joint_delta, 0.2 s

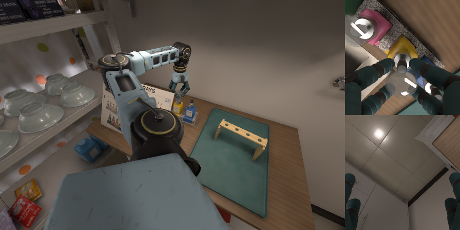R joints 123 31 -108 71 -63 99 128, 536 -188 354, 0 0 -100, 0 100 0, 112, tips 19 -66 131, 19 66 131, -19 66 131, -19 -66 131. L joints 81 115 -84 87 -86 88 -24, 236 665 174, -1 0 -100, 100 7 -1, 16, tips 19 15 130, 19 -17 130, -19 -17 130, -19 16 130. Torso joints 720. Base. Head 77 45. Camera 70 82 604, 15 69 -70, 98 -22 0

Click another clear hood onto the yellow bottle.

Rt500500500i500500500m500500500r500500500 L499500496501501495500485t500491497i502514495m502515494r502485494 B500500500
